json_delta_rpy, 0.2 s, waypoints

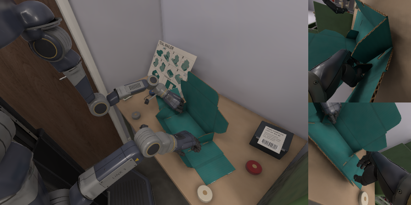R 467 -80 95, 24 -11 -97, 90 41 17, 28, tips 15 25 125, 21 68 125, 4 69 125, -12 69 122, -28 71 109. L 548 204 36, 58 9 -81, -24 97 -7, 0, tips 16 -37 106, 20 -51 106, 6 -46 61, -10 -43 56, -22 -42 51. Base. Camera 330 -367 649, 9 74 -66, 97 -22 -12

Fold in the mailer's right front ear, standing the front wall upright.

{"right": {"position": {"x": -25.9, "y": -15.8, "z": -26.2}, "rotation": {"roll": -2.4, "pitch": 0.8, "yaw": 1.0}, "thumb": {"thumb_x": 0.1, "thumb_y": -0.2, "thumb_z": 0.0}, "index": {"index_x": -0.7, "index_y": 0.0, "index_z": -0.1}, "middle": {"middle_x": 0.0, "middle_y": 0.1, "middle_z": 0.0}, "little": {"little_x": 0.1, "little_y": -0.1, "little_z": 0.0}}, "left": {"position": {"x": -2.1, "y": 0.3, "z": -11.2}, "rotation": {"roll": 0.0, "pitch": 0.7, "yaw": -0.3}, "thumb": {"thumb_x": 3.2, "thumb_y": -16.2, "thumb_z": -9.7}, "index": {"index_x": 2.2, "index_y": 12.0, "index_z": -8.7}, "middle": {"middle_x": 0.1, "middle_y": 0.3, "middle_z": 1.9}, "ring": {"ring_x": -0.4, "ring_y": 0.4, "ring_z": -0.1}, "little": {"little_x": 0.7, "little_y": 0.8, "little_z": 0.7}}, "base": {"forward": 0.0, "left": 0.1, "turn_left": 0.0}}
